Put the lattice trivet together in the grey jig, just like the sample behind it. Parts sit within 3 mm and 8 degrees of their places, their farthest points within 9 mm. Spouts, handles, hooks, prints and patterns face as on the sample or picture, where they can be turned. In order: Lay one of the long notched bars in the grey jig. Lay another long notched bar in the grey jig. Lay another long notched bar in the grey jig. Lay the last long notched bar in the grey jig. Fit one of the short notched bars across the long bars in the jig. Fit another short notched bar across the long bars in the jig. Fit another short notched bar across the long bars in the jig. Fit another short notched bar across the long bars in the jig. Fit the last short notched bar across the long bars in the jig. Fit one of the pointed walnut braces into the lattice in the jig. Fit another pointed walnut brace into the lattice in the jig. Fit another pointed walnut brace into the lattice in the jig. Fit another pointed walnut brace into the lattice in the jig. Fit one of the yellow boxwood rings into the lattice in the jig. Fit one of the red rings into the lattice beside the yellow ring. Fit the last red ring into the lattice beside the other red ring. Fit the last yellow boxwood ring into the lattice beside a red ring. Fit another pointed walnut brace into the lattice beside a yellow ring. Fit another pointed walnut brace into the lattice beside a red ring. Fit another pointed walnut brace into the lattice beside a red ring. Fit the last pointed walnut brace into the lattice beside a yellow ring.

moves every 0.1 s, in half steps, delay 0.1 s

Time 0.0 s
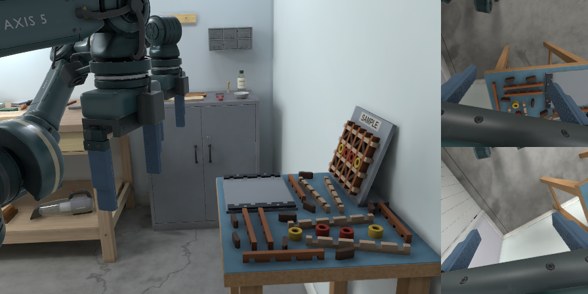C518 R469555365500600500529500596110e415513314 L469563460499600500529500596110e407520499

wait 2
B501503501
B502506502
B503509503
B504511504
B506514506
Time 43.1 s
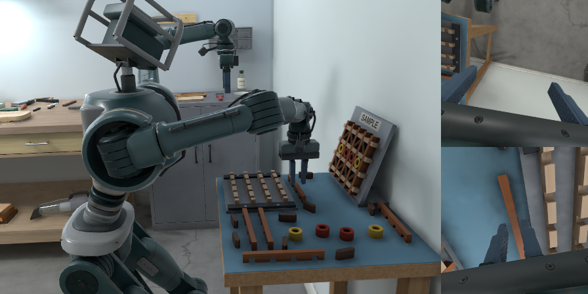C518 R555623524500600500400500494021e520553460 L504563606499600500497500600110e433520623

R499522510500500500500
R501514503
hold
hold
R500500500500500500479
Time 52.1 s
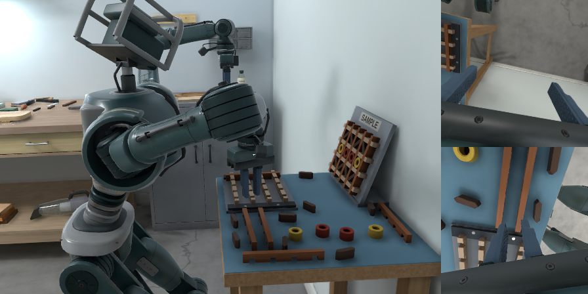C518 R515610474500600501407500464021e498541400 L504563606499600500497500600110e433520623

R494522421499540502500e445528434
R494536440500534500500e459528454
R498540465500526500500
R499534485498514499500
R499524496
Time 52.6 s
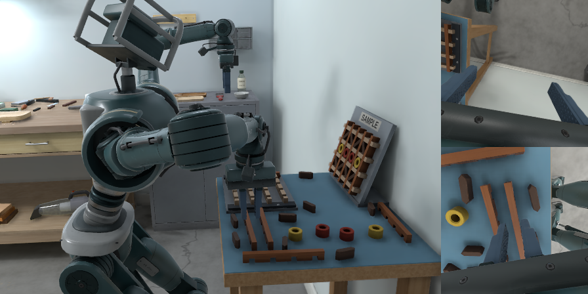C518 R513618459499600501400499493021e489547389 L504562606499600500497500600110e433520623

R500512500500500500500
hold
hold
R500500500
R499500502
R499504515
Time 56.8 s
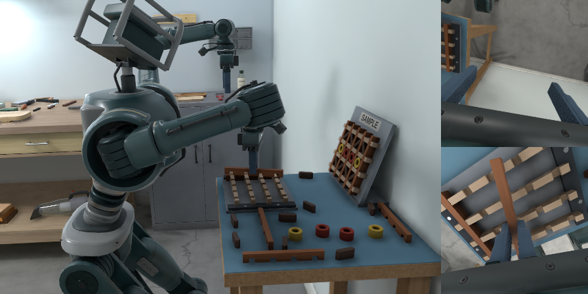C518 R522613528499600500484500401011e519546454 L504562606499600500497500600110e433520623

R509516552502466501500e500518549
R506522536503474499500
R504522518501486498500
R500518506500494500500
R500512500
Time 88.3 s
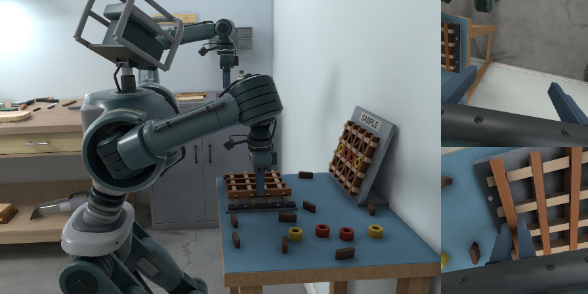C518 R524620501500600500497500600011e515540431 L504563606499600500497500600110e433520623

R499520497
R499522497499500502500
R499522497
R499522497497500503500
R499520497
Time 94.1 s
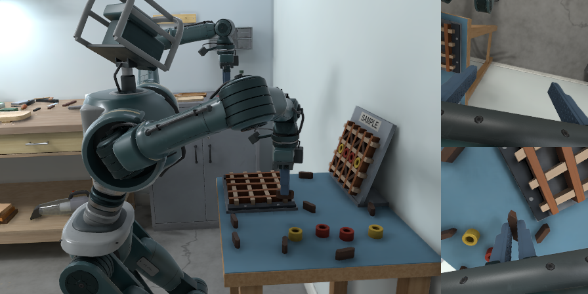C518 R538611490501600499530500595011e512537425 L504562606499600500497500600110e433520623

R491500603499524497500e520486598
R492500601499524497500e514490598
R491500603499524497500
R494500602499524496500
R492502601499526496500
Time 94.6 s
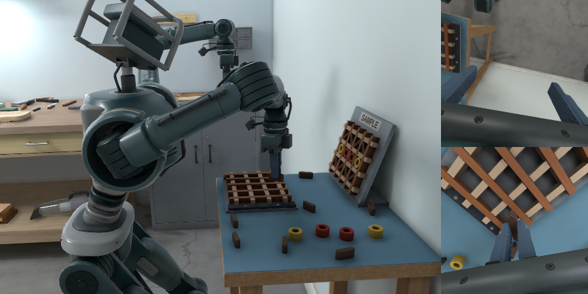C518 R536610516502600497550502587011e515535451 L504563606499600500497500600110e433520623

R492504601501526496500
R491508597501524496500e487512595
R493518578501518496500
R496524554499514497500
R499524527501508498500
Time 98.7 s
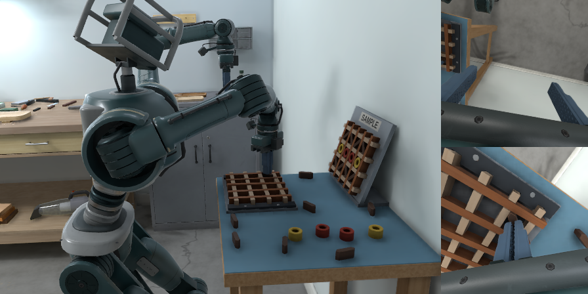C518 R534620542500600500569500573004e515545472 L504562606499600500497500600110e433520623

R499522497
R499522497497500501500
hold
hold
hold
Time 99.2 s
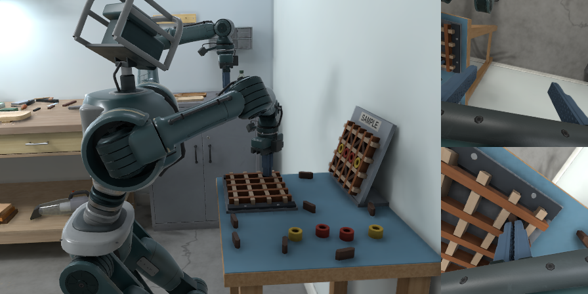C518 R534622542500600500569500573003e515545472 L504562606499600500497500600110e433520623

R498494499
R500472494499498502518
R509446467500488500500
R517438434500478500500e503458433
R527454406500474500500e504464410
R530480392500472500500e506480398
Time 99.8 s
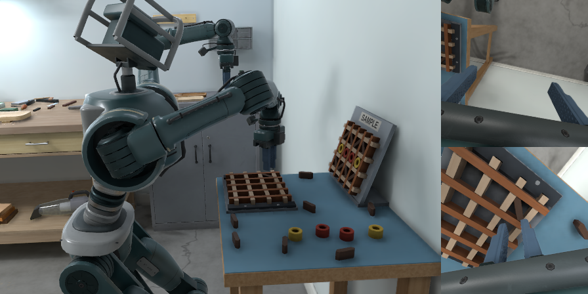C518 R536612533500600499561501580021e516538460 L504562606499600500497500600110e433520623

R532496386500470500500e505496396
R532498386500470500500e500500398
R531500384499472502500e494504398
R531500384499472502500e488506402
R532500386500472500500e482510407
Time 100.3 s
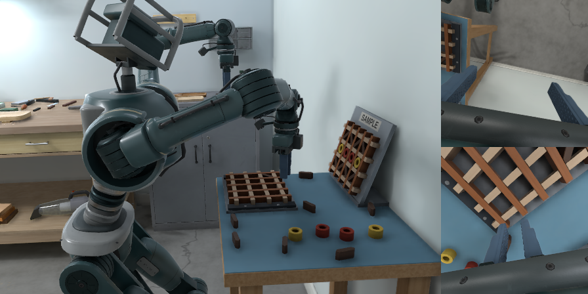C518 R544610503499600500538500592021e515539433 L504562606499600500497500600110e433520623

R532500386500472500500e478512412
R530500385498472499500e474514417
R531500384498472499500e471516422
R530500385500472500500e469518427
R532500386500470500500e468518434
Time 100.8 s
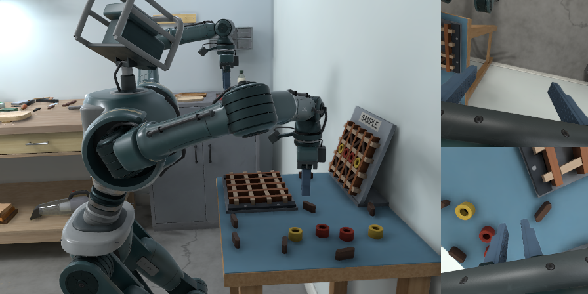C518 R552610473500600500514500599021e508543412 L504563606499600500497500600110e433520623

R533500384500470500500e468518440
R531502388498472499500e469518449
R532508386498472499500e470522453
R529518394500472500500e475524462
R521536416500476500500
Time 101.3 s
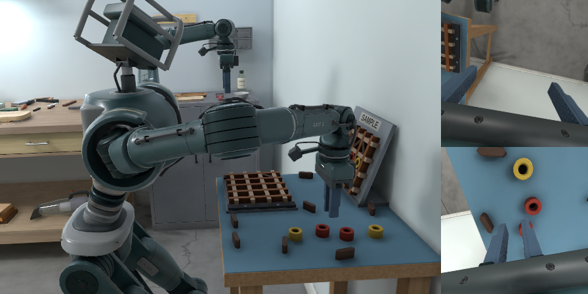C518 R560611444500600500488500599021e500548398 L504563606499600500497500600110e433520623

R514546448500482500500
R506540477498490499500
R503526492498496499500
R500514500
hold
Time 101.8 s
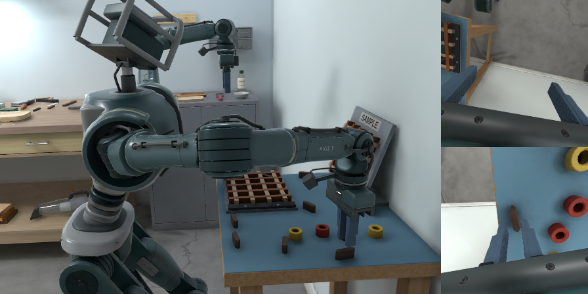C518 R563620434500600500477500597021e499552396 L504563606499600500497500600110e433520623

hold
hold
R499510502
R499522502
R500528500
R500524500
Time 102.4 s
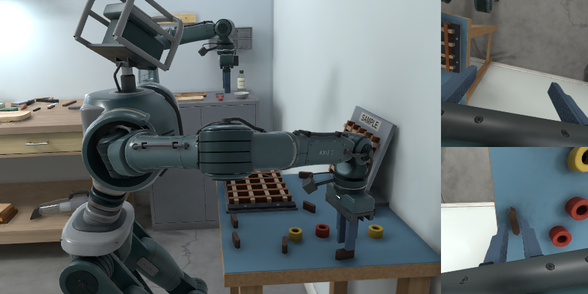C518 R563623434500600500477500597021e500554396 L504563606499600500497500600110e433520623

R500514500
hold
hold
R500500500500500500479
hold
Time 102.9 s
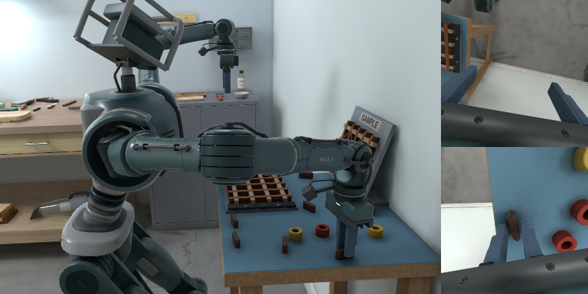C518 R563626434500600500477500597021e500555396 L504563606499600500497500600110e433520623

hold
hold
hold
hold
R500474500
R498446506500498500500e495474502
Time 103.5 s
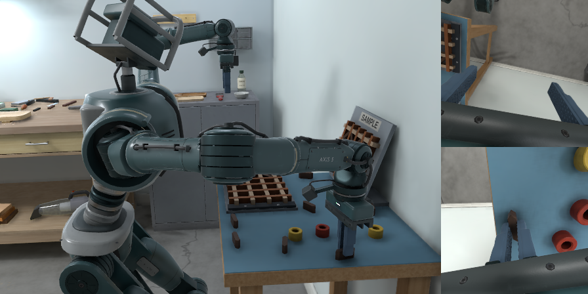C518 R563624434500600500477500597011e500554396 L504563606499600500497500600110e433520623

R491428531500492500500e495466507
R480432561501486498500e505466517
R474452591503482499500e513472524
R469478606503480499500e522480533
R467496611503482499500e530486542
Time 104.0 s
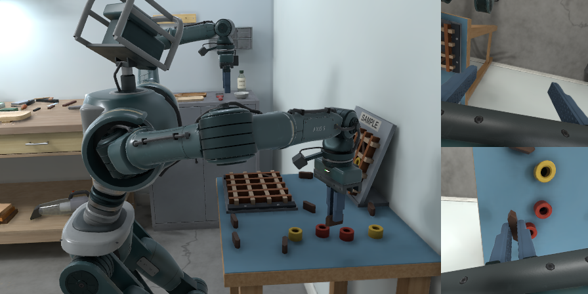C518 R558611451501600501465499594011e502547401 L504562606499600500497500600110e433520623

R466500613501482498500e532488547
R466500613503482499500e534488554
R466500615503480499500e532488558
R466500613503480499500e532490565
R466500613501482498500e532492571
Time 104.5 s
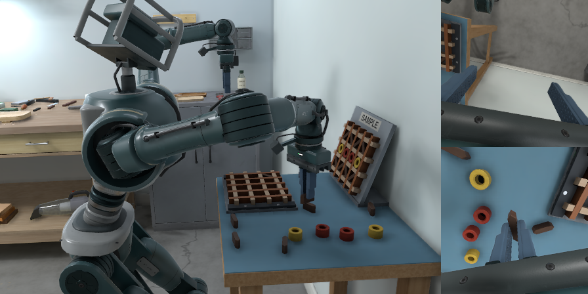C518 R549610480502600502450499586011e510543415 L504563606499600500497500600110e433520623

R467502611501482498500e530492576
R466500613503482497500e527494580
R466500615503482497500e523496585
R467500611503482499500e519498590
R466502613503480499500e515502595
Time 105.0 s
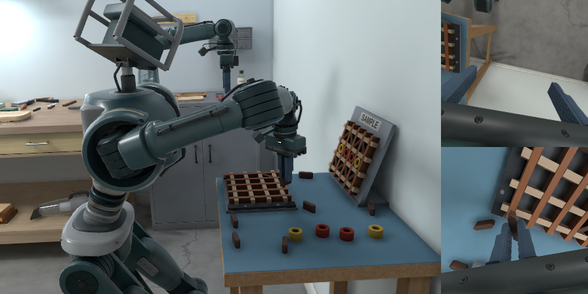C518 R540611510504600504437499577011e517542437 L504563606499600500497500600110e433520623

R469506610501482498500e510506593
R474518591501484496500e505510580
R480526567501488496500
R490526535503492499500
R497520514
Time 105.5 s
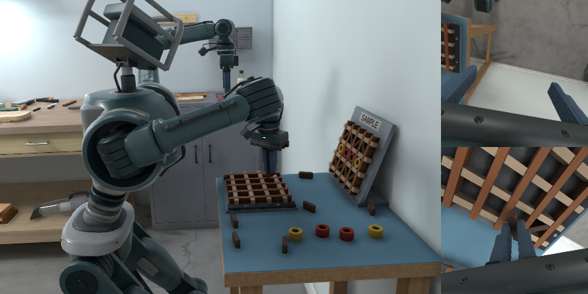C518 R534615530505600505427500568011e519545455 L504563606499600500497500600110e433520623

R502512501
hold
R501502498
hold
hold
R500506500
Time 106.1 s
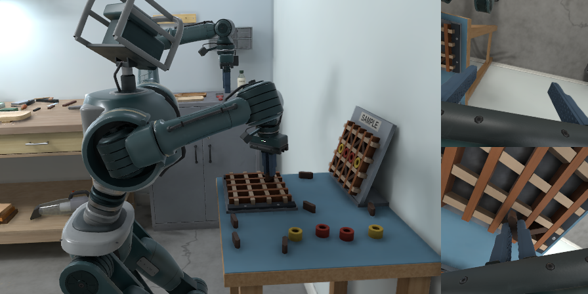C518 R535617530505600506427500568011e519546455 L504563606499600500497500600110e433520623

R500508500498502499500
R498508499497502501500
R497502497497500503500
R499502497494500506500
R500502500491500507500
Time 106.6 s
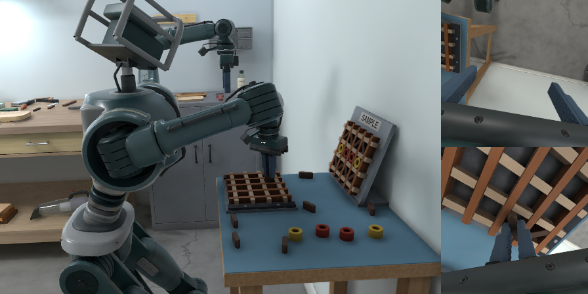C518 R534618530503600503427500569011e519547456 L504563606499600500497500600110e433520623

R499510502494500506500
R500518500
R500524500
R500526500
hold
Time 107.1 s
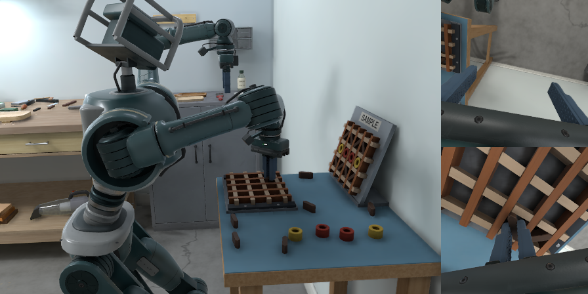C518 R534621530500600500427500569011e520549459 L504562606499600500497500600110e433520623

hold
hold
R500506500499500502510
R500502500
R500500500500500500500
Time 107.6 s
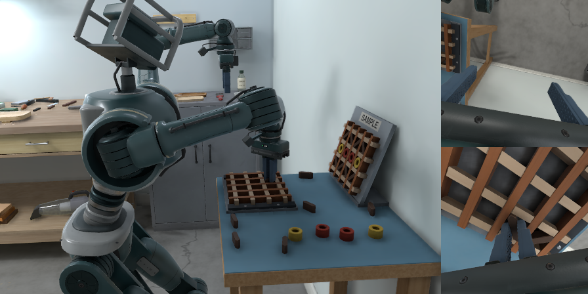C518 R535622530500600500428500569020e520550459 L504563606499600500497500600110e433520623

R495498502
R497488501
R500480500500500500495
R502484501
R500492500500500500487
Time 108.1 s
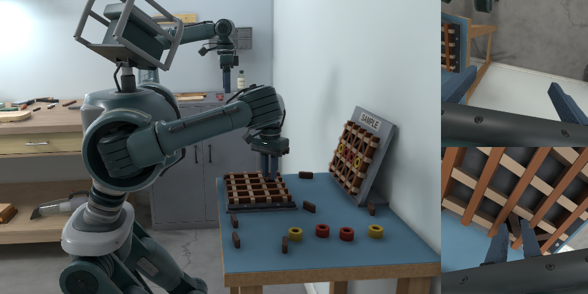C518 R534619530500600500427500569016e519548459 L504562606499600500497500600110e433520623

hold
R500502500
R500504500
R500506500
R500512500
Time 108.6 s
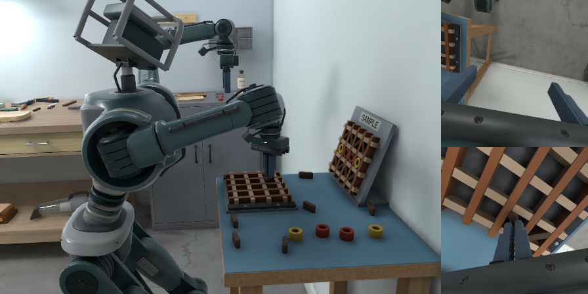C518 R534619530500600500427500569004e519548459 L504563606499600500497500600110e433520623

R500520500e501504504
R500520500
R501520498
R501520498499500502500
R499518497
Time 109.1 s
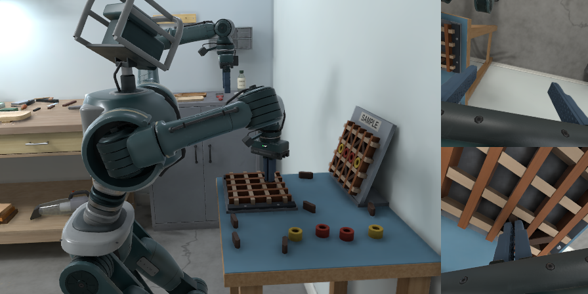C518 R534622530500600500427500569004e520549459 L504562606499600500497500600110e433520623

hold
R499518497497500501500
hold
hold
R499496497
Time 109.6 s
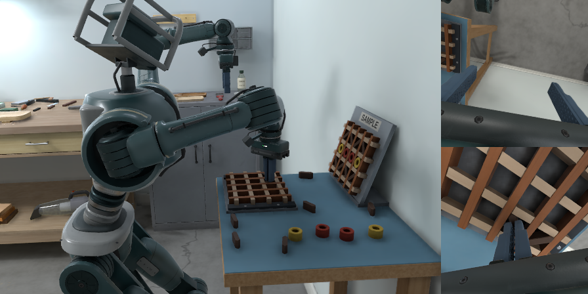C518 R534622530500600500427500569004e520549459 L504563606499600500497500600110e433520623

R504472495499498502518
R523444483501490498500
R544434467502482494500
R566452451505480493500e497478454
R580476441505478493500
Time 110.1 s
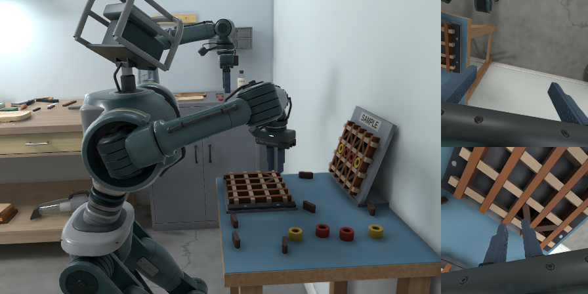C518 R543611524502600501421501561022e519545453 L504562606499600500497500600110e433520623

R583492438503478492500
R586498437503478492500
R586500437503478492500
R586500437503478492500
R586500437501478492500e502514477
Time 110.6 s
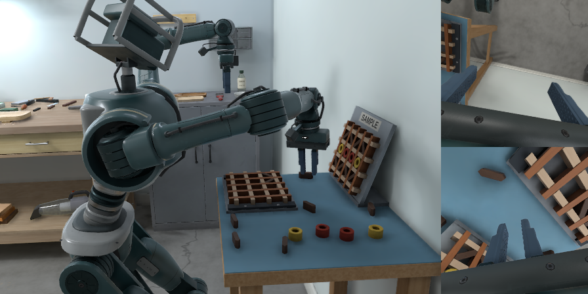C518 R565610508508600505410505544022e520549442 L504562606499600500497500600110e433520623

R586500437501478490500e502512482
R585500439501478490500e502514488
R586502437501478490500
R583512438501478492500
R580522443501478492500
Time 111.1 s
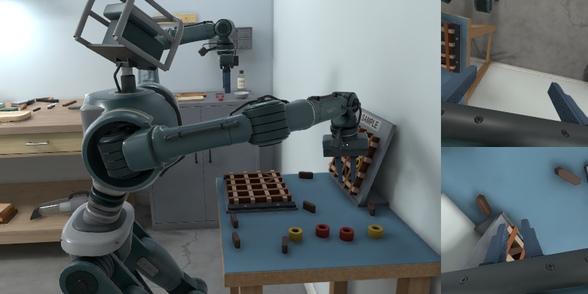C518 R587610491514599509404511526022e521554439 L504563606499600500497500600110e433520623

R560536458501482492500
R537544475501486492500
R519538490499492496500
R510526497
hold
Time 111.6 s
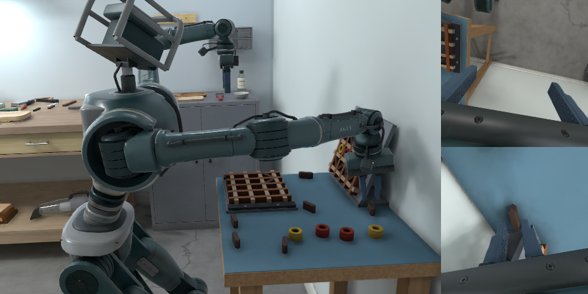C518 R596619485517598510402515516022e522561441 L504563606499600500497500600110e433520623

R499504502501500498500
R499500502
hold
R499502502
R501514503
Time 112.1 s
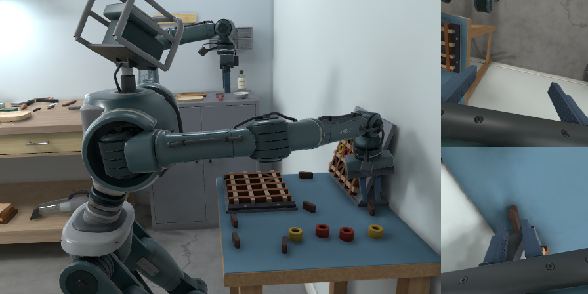C518 R596620485518598511403516516022e522562441 L504563606499600500497500600110e433520623

R505528504
R507534505
R505528504
R502516501
hold
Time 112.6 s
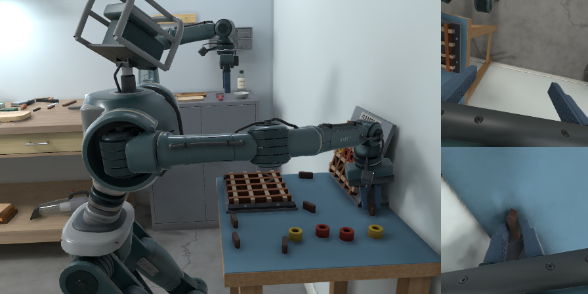C518 R597626486518598511403516516022e522566443 L504563606499600500497500600110e433520623

hold
R500498500500500500478
hold
hold
hold
hold
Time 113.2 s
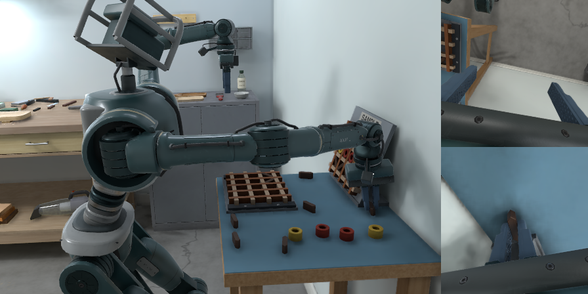C518 R597626486518598511403516516011e522566443 L504563606499600500497500600110e433520623

hold
R497474497e499476496
R489448496499496502500
R472432507497486503500
R454438522494474504500
R437454535492466506500
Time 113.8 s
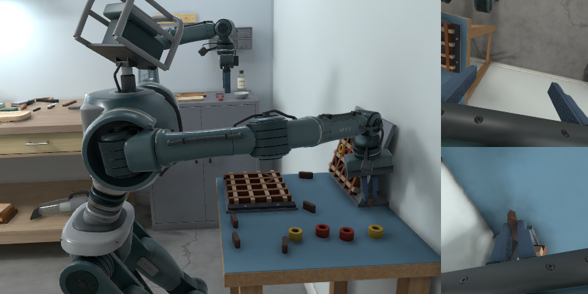C518 R592614488516598510401515506011e521557440 L504563606499600500497500600110e433520623

R424474541492464506500
R418492545492464506500
R419498543494466506500e496484492
R416500545495466509500e496482499
R416500546495464509500
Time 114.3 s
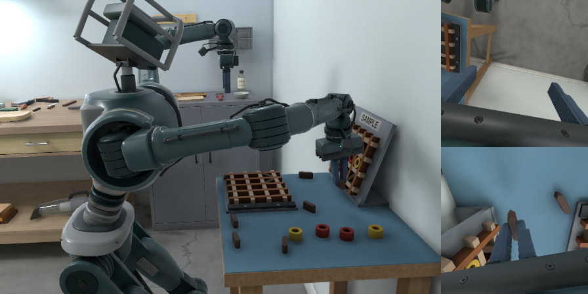C518 R574611498509599508403510477011e520552437 L504563606499600500497500600110e433520623

R416502546495464507500
R415502548495464507500
R416500545497466508500
R416500546497464508500e501490522
R418504545497466508500
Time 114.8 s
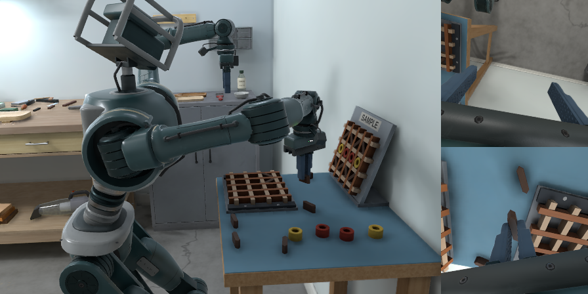C518 R552611510500600505415503448011e520551439 L504563606499600500497500600110e433520623

R421508544497466508500
R434518536499470508500
R455524524500478506500
R476524513501488504500
R492520506
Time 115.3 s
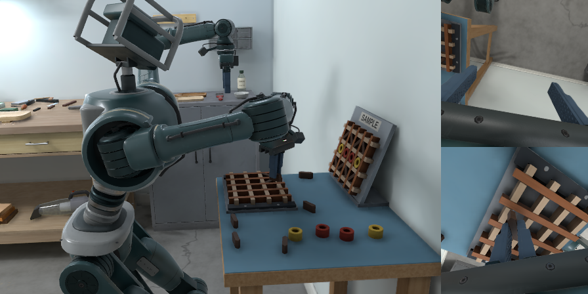C518 R535615519494600503431498428011e521553445 L504563606499600500497500600110e433520623

R499514502
R500506500
R500502500
hold
hold
R500504500499498497500
